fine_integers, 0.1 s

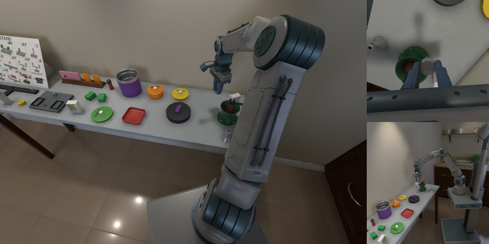R 567 -197 985, 0 -2 -100, 99 13 0, 27. Base. Head -15 51. Camera -3 131 1514, 61 -16 -78, -26 -97 0
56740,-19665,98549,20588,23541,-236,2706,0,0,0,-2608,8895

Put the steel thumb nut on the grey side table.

58782,-16698,95139,21126,23118,-119,27,1,0,-2,-2598,8870
